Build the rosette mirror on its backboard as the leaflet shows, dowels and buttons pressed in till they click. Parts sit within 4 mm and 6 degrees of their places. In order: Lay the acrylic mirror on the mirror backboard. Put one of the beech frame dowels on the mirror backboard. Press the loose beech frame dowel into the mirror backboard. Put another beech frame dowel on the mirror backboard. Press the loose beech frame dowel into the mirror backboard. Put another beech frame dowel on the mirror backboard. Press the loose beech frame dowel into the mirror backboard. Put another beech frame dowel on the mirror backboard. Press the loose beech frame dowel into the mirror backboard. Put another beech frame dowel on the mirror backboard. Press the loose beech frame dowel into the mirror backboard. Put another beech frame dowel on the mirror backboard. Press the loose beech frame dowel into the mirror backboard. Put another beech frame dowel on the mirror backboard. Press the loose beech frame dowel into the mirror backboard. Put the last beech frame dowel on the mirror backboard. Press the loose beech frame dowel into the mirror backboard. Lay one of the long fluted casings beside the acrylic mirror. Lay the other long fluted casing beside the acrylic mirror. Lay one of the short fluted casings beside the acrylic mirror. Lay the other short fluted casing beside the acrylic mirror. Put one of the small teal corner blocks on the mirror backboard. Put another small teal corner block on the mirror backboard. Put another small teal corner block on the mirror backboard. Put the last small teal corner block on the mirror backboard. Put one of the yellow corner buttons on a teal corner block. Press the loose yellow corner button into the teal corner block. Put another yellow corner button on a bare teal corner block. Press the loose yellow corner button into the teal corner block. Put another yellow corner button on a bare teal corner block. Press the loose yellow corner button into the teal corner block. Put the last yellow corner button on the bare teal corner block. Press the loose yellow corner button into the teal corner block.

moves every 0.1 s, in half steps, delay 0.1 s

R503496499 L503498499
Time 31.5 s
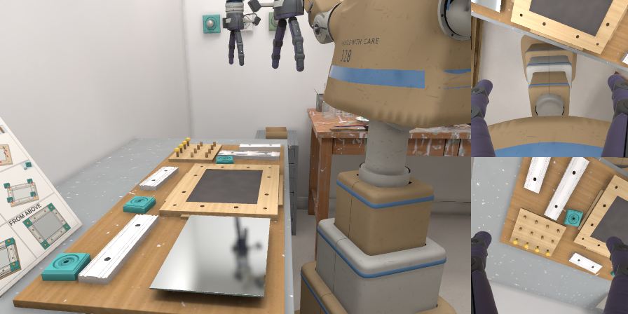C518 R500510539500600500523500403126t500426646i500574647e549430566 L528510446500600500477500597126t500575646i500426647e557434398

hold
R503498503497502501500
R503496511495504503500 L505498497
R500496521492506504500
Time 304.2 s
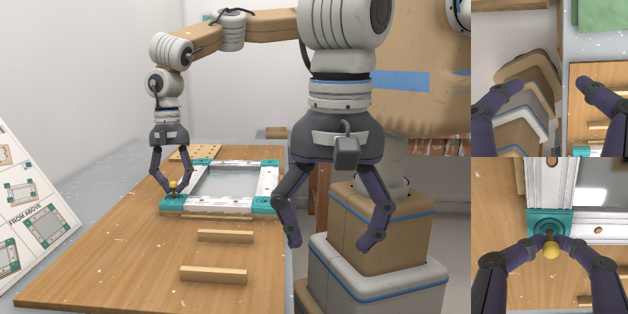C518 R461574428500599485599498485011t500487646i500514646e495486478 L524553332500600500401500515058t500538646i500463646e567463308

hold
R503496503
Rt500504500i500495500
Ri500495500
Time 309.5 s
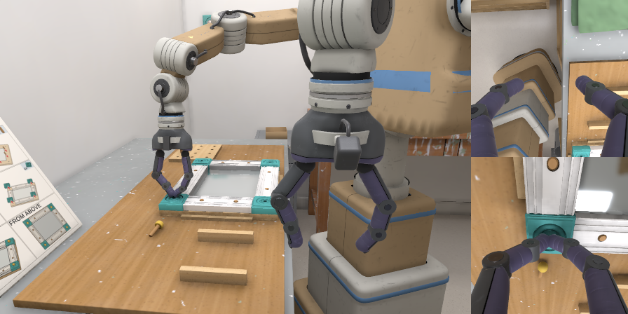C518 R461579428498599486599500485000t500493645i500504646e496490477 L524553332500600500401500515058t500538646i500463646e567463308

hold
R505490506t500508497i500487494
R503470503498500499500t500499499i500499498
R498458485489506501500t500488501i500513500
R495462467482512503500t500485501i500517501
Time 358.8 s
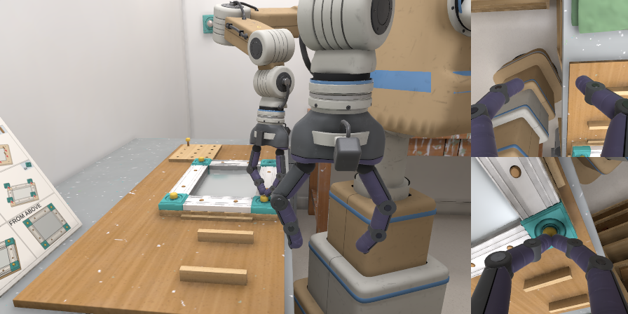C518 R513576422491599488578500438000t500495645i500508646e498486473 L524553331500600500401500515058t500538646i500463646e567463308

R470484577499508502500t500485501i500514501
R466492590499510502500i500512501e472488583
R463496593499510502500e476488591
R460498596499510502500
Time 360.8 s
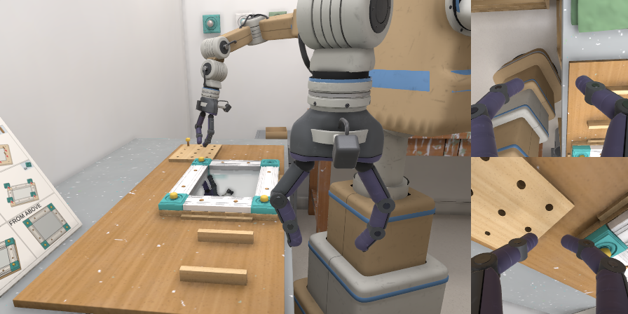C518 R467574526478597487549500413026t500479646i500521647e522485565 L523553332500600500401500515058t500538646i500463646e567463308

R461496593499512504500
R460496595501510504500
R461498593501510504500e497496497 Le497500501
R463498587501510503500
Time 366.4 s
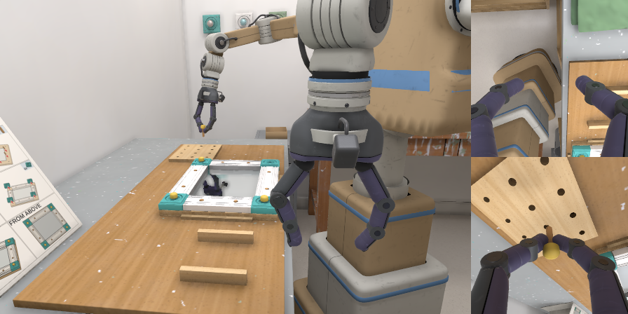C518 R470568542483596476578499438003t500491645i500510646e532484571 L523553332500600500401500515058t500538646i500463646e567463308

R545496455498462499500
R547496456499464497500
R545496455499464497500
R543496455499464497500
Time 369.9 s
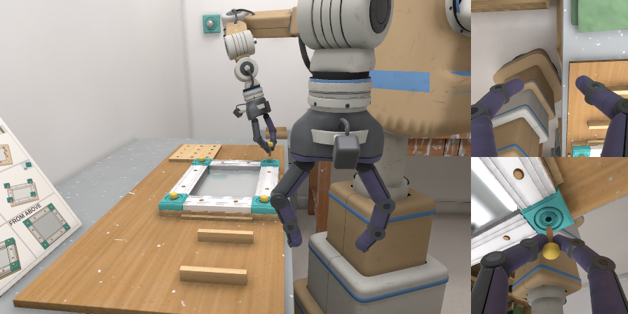C518 R523571488527595486562494578003t500491645i500510646e503481546 L524553332500600500401500515058t500538646i500463646e567463308

R499514502499500496500
R499518502499500496500
R501522503
R502522501
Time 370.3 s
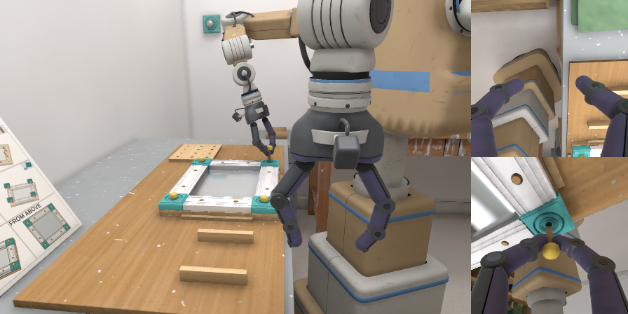C518 R522575488530594486562492578003t500491645i500510646e502485546 L523553332500600500401500515058t500538646i500463646e567463308

R502516501
R502508501
R502502501
R502500501
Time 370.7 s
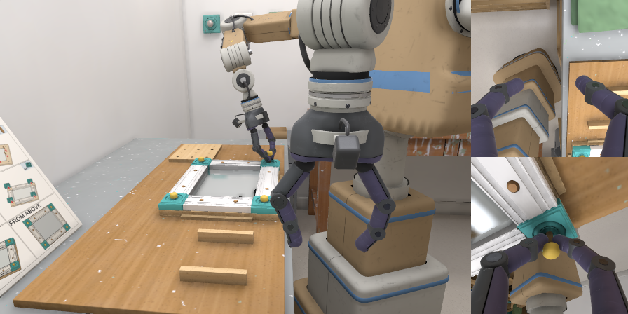C518 R522578488530594486562492578003t500491645i500510646e502486545 L524553332500600500401500515058t500538646i500463646e567463308

hold
hold
Rt500505498i500492497
Rt500499500i500499500
Rt500498500i500502500
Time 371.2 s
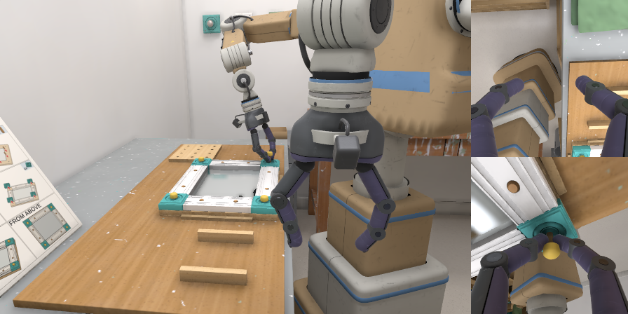C518 R522578488530594486562492578004t500491645i500511646e502486545 L524553332500600500401500515058t500538646i500463646e567463308

Rt500496500i500504500
Rt500490500i500508499
Rt500488501i500509500
Rt500488501i500506500
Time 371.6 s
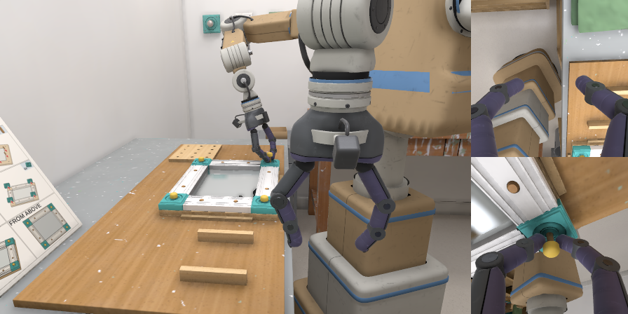C518 R522578488530594486562492578017t500484645i500518646e502486545 L523553332500600500401500515058t500538646i500463646e567463308

Rt500490501
hold
Rt500494501
hold
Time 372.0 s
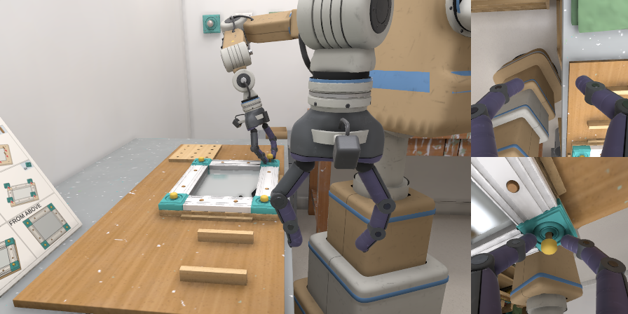C518 R523578488530594486562492578027t500477645i500521646e502486545 L524553332500600500401500515058t500538646i500463646e567463308

Rt500497502i500499500
hold
Rt500498502
R502496501499500502500t500498502
R504488499497500503500
R504480499496500507500t500500501
R504472501495500511500t500503499
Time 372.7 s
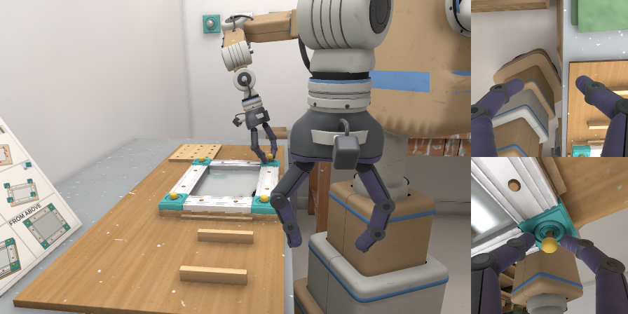C518 R523577488528595484562495578028t500475647i500520646e503485547 L523553332500600500401500515058t500538646i500463646e567463308

R504476501495500509500t500504499
R504486499t500503499
hold
R502498501
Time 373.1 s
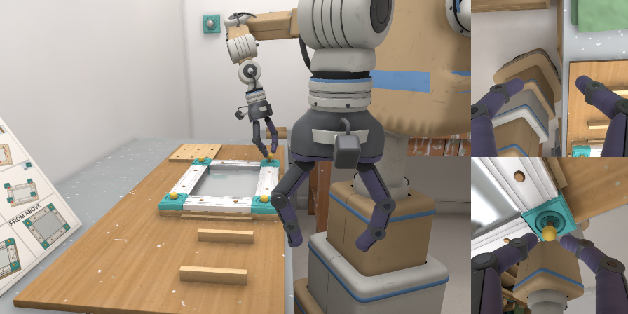C518 R523573488523596482562500578024t500479646i500520646e505484549 L524553332500600500401500515058t500538646i500463646e567463308

Rt500506499i500496500
hold
Rt500506500i500496500
Rt500504500i500496500
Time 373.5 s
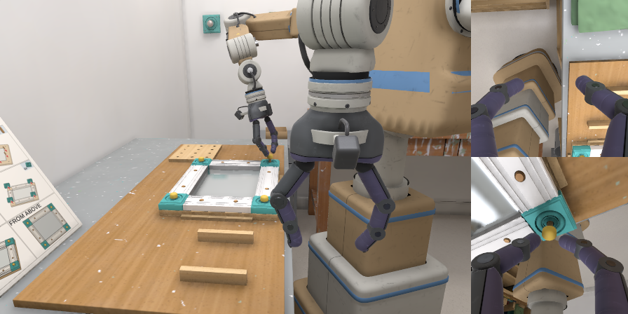C518 R523573488523596482562500578017t500483646i500517646e505484549 L524553332500600500401500515058t500538646i500463646e567463308

Rt500504500i500496500
Rt500505500i500496500
Rt500505500i500496500
Rt500504500i500496500
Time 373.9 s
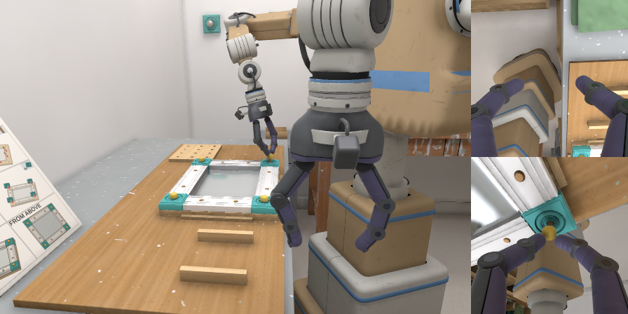C518 R523573488523596482562500578008t500489646i500513646e505484549 L523553332500600500401500515058t500538646i500463646e567463308

Rt500505500i500496500
Ri500496500
R502502501i500495500
R502510501t500502498i500496498
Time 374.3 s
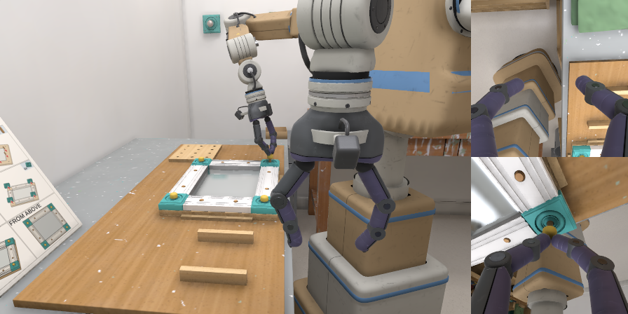C518 R523573488523596482562500578000t500493646i500510647e505484549 L524553332500600500401500515058t500538646i500463646e567463308

R502516501t500505497i500492496
R503522503
R503522503t500506498i500490496
R503524505t500507498i500488496
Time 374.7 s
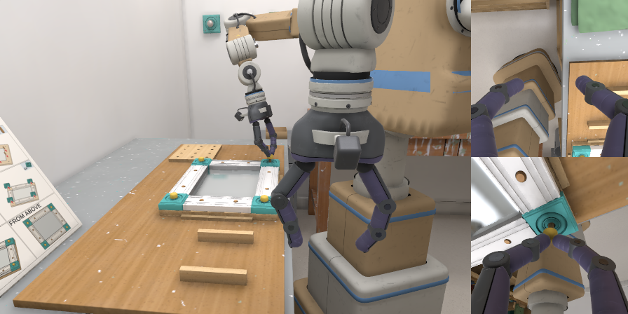C518 R523574487523595481562500578002t500493645i500511646e505485549 L524553332500600500401500515058t500538646i500463646e567463308

R503526505i500486495
R505530506t500508498i500485495
R504530508
hold
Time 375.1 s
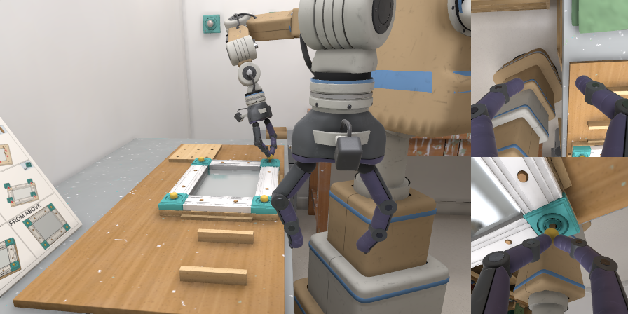C518 R523575487523595481562500578002t500494644i500513646e505485549 L524553332500600500401500515058t500538646i500463646e567463308

hold
R505510506
R503494503t500507498i500484495e494490492 Le500500500
R503486503t500502498i500490496e495484494
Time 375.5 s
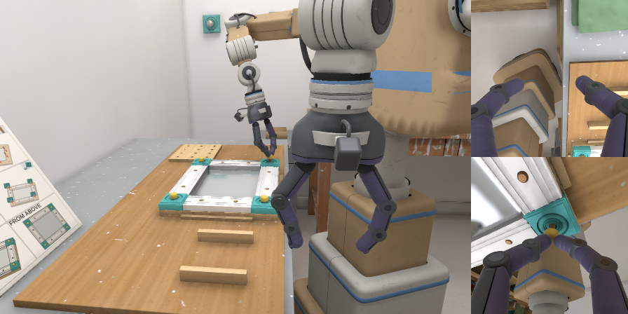C518 R522574487523595481562500578002t500494645i500512646e505485549 L524553332500600500401500515058t500538646i500463646e567463308

R503480503t500492500i500502499
R504480501t500484501i500512501
R504484499t500485502i500514502
hold
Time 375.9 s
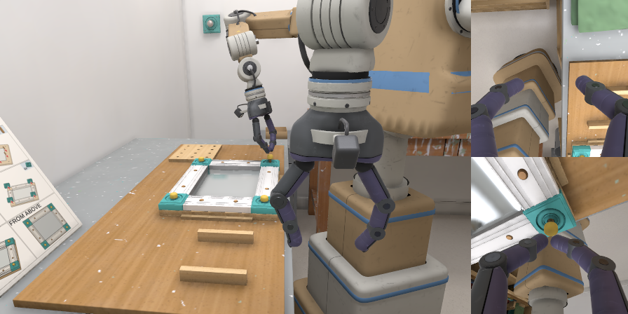C518 R523571487523596482562500578008t500487645i500511645e505482549 L524553332500600500401500515058t500538646i500463646e567463308

Rt500496500
Ri500502500
hold
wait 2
R503506503t500505500i500495500
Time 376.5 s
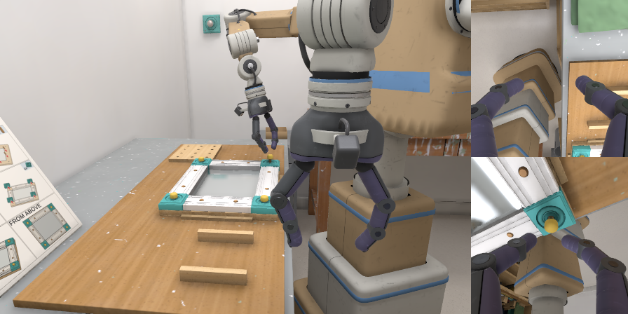C518 R523570487523596482562500578027t500478646i500521647e505481549 L524553332500600500401500515058t500538646i500463646e567463308

R503512503
R503508503t500505500i500495500
Rt500505500i500495500
R502504501t500505500i500495500
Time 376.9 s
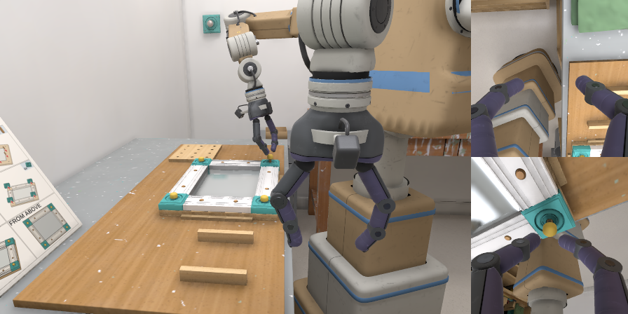C518 R523572488523596482562500578017t500483646i500517647e505483549 L523553332500600500401500515058t500538646i500463646e567463308

R502508501t500505500i500495500
R502508501t500505500i500494500
R502506501497500501500t500505500i500494500
Rt500505500i500494500
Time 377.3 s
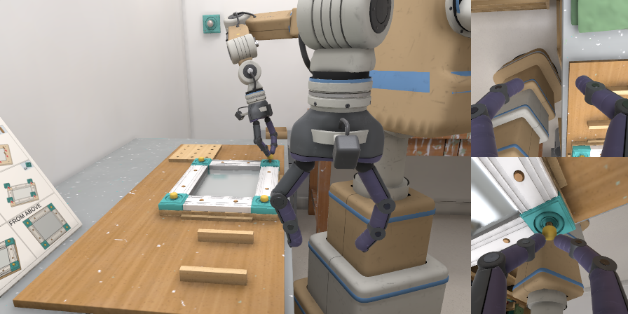C518 R523574488523596482562500578007t500488646i500512647e505484549 L523553332500600500401500515058t500538646i500463646e567463308

R502500501500500500500t500505500i500500499
Rt500504498i500493497
Rt500505497i500490495
Rt500505497i500488495
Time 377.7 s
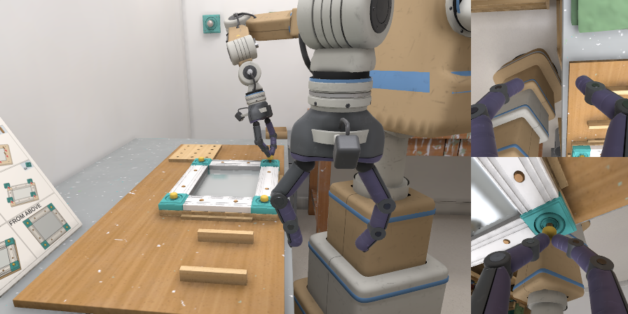C518 R523574488523595481562500578001t500492646i500510647e505484549 L524553332500600500401500515058t500538646i500463646e567463308

R503502503t500506497i500488495
R503504503t500508496i500487494
R503506503502500501500i500486494
R503508503t500509496i500484493
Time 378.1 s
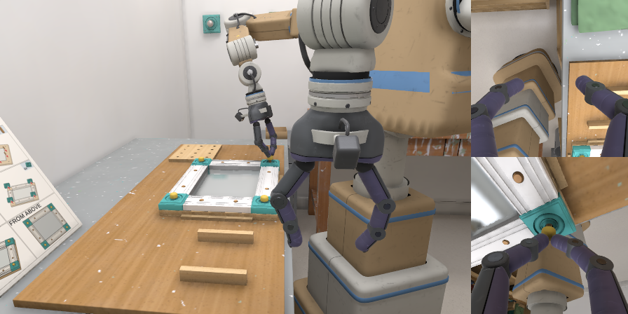C518 R523575488523595481562500578001t500491646i500509647e505484550 L524553332500600500401500515058t500538646i500463646e567463308

R504510501t500510495i500483492
R503510503t500511495i500482491
R503512503t500512495i500481491
R501512503t500513494i500479489
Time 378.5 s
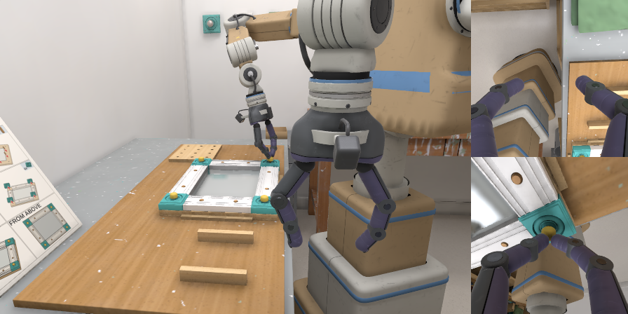C518 R523576488523596482562500578001t500491645i500509647e505485549 L524553332500600500401500515058t500538646i500463646e567463308

hold
R503508503t500514493i500477488
hold
Rt500516492i500475486
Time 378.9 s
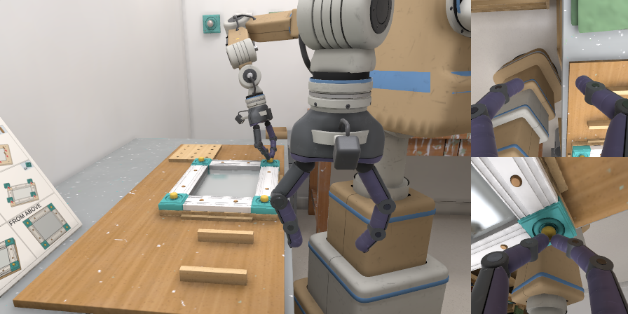C518 R523577488523596482562500578001t500491645i500509647e505486549 L524553332500600500401500515058t500538646i500463646e567463308

R504502501
R502486501t500504497i500488493
R499464502t500482501i500513500
R492440504t500469502i500531502
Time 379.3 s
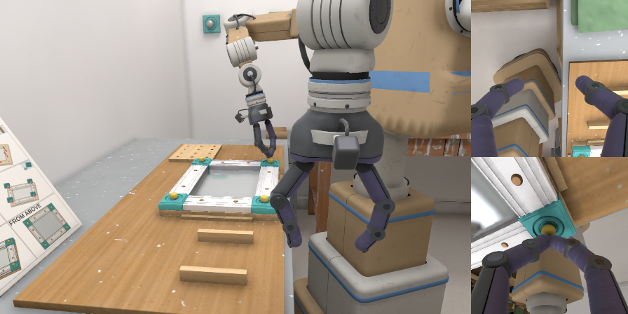C518 R523573488523596482562500578000t500490644i500506644e505484550 L523553332500600500401500515058t500538646i500463646e567463308

R482424505503500503500t500472502i500537502
R457428512506500506500t500479500i500527501
R432436517509500511500e505448497
R418450521511500512500
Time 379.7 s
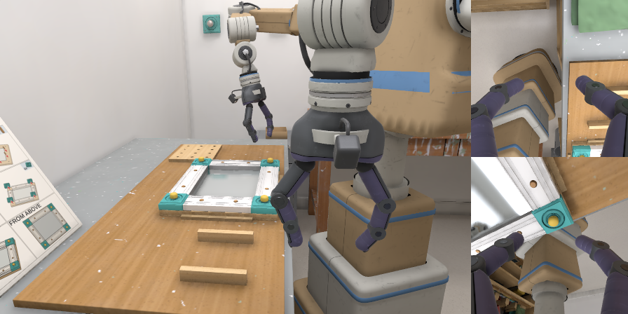C518 R513558491518597485563500578066t500459646i500541647e508473551 L524553332500600500401500515058t500538646i500463646e567463308

R411464523511500512500
R411470525512500514500e493464481
R411470525512498516500e492460472
R416472522512498514500e490460470
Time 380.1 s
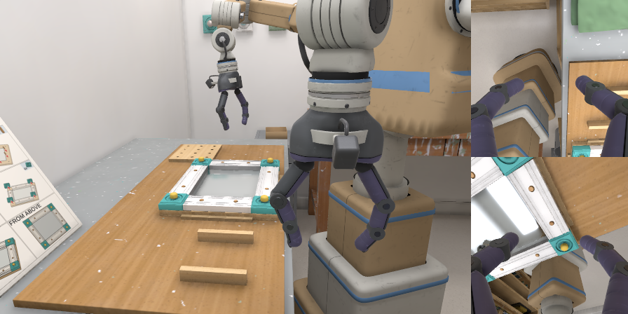C518 R495552496510599493563500578069t500457646i500543647e507468549 L523553332500600500401500515058t500538646i500463646e567463308

R422476522510500514500e491464468
R440480517509500511500
R461486511506500508500
R481494507
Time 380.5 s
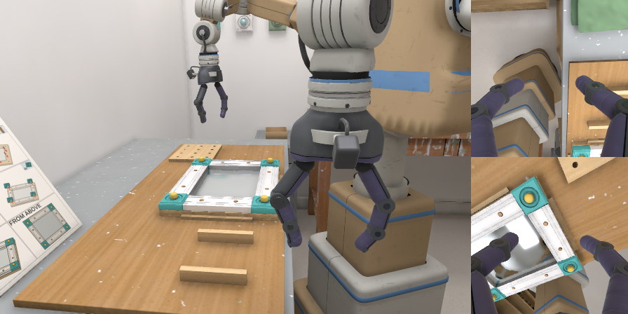C518 R479548500502600499562499578069t500457646i500543647e506460543 L523553332500600500401500515058t500538646i500463646e567463308

hold
R502498501501500503500
hold
hold
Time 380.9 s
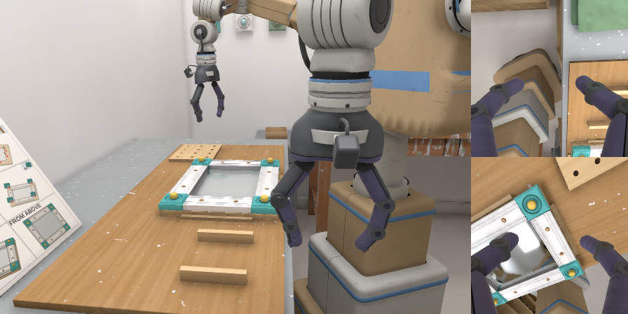C518 R478548501500600500562500578069t500457646i500543647e505460543 L524553332500600500401500515058t500538646i500463646e567463308

hold
hold
hold
hold
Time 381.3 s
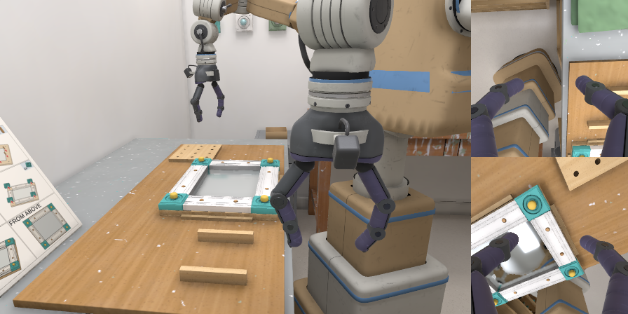C518 R478548501500600500562500578069t500457646i500543647e505460543 L523553332500600500401500515058t500538646i500463646e567463308

hold
hold
hold
hold
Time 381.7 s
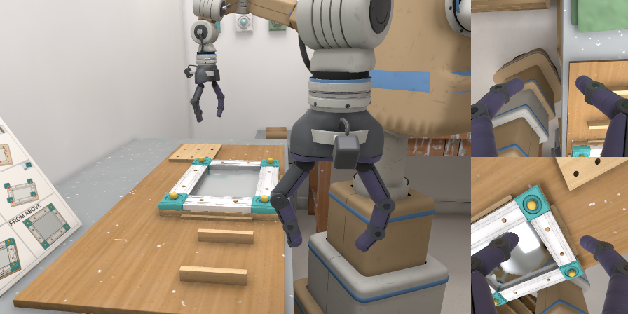C518 R478548501500600500562500578069t500457646i500543647e505460543 L523553332500600500401500515058t500538646i500463646e567463308

done
